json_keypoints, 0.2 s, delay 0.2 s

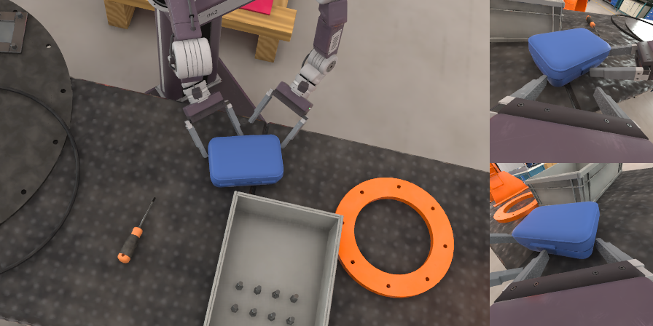R 432 -242 31, 86 0 -51, -3 -100 -6, 110. L 470 -105 35, 23 -80 -56, -96 -27 0, 110. Camera 999 -709 1576, -28 29 -91, 55 83 9
{"right": {"points": [329.0, -242.6, 92.5, 434.3, -177.5, 34.9, 429.9, -307.2, 27.1]}, "left": {"points": [442.6, -9.6, 102.5, 407.2, -123.0, 35.2, 532.3, -87.4, 35.3]}}

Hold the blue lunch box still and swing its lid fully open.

{"right": {"points": [334.1, -236.5, 94.6, 438.9, -166.8, 41.8, 436.0, -295.7, 25.6]}, "left": {"points": [435.2, -23.4, 98.3, 398.6, -136.5, 31.4, 524.0, -102.4, 31.2]}}
